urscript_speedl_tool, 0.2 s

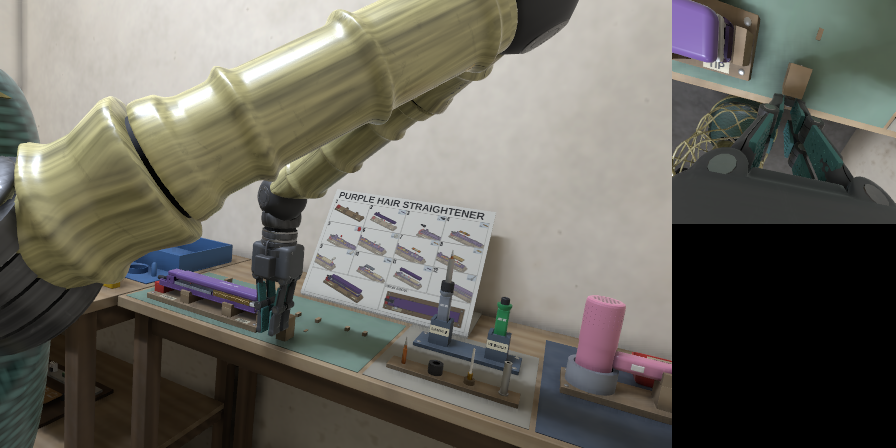R -83 320 799, 1 100 -1, 89 -1 -46, 12. Base. Camera 368, 2 16 99, 99 -10 0

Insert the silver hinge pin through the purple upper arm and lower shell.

speedl(in_tool([-0.031, 0.000, 0.002, 0.00, 0.00, 0.00]), a=5)
rq_move(254)
set_base([0.000, 0.000, 0.00])
